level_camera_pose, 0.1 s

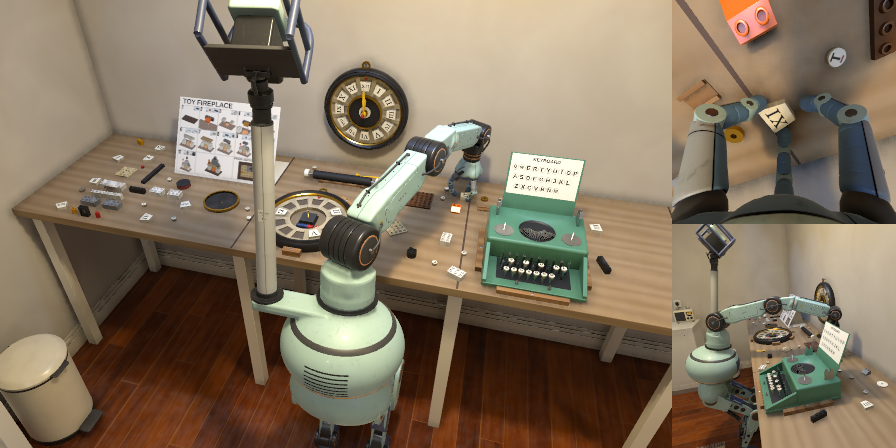R 450 1062 1582, -5 100 2, -31 -3 95, 44, tips 0 -31 146, 25 14 146, -26 15 146. Base. Camera 1858, -1 60 80, 100 2 0
R612765646495600502469497595044t500500500i500500500m500500500 B500500500

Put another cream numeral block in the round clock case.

R612765646495600502469497595046t500500501i502501501m500500501
